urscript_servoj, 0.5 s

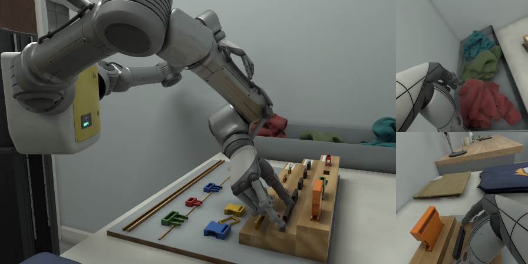R joints 99 64 -113 103 -120 93 15, 632 -414 68, 66 -27 -70, -43 -90 -5, 52, tips 11 3 134, 17 96 135, 7 47 77, -11 45 68. L joints 61 73 -22 124 75 -100 56, 591 325 294, 0 0 -100, -100 0 0, 104, tips 9 10 133, 25 -112 135, 6 -113 135, -11 -113 131. Torso joints 591. Base. Camera 490 -987 329, -3 98 -19, 100 3 0
servoj([1.7252, 1.1115, -1.9705, 1.7985, -2.0976, 1.6201, 0.2552]) # right
rq_move(127) # right
set_thumb([0.011, 0.003, 0.134]) # right
set_index([0.017, 0.096, 0.135]) # right
set_middle([0.007, 0.047, 0.077]) # right
set_ring([-0.011, 0.045, 0.068]) # right
servoj([1.0610, 1.2736, -0.3911, 2.1581, 1.3104, -1.7508, 0.9740]) # left
rq_move(0) # left
set_thumb([0.009, 0.010, 0.133]) # left
set_index([0.025, -0.112, 0.135]) # left
set_middle([0.006, -0.113, 0.135]) # left
set_ring([-0.011, -0.113, 0.131]) # left
set_torso([0.591])
set_base([0.000, 0.000, 0.0000])

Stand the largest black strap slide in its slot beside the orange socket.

servoj([1.7451, 1.1283, -1.9667, 1.8384, -2.0865, 1.6431, 0.2645]) # right
rq_move(133) # right
set_thumb([0.011, 0.007, 0.134]) # right
set_index([0.016, 0.098, 0.135]) # right
set_middle([0.007, 0.047, 0.079]) # right
set_ring([-0.010, 0.044, 0.071]) # right
servoj([1.0605, 1.2745, -0.3902, 2.1588, 1.3111, -1.7507, 0.9743]) # left
set_base([0.000, 0.000, -0.0001])
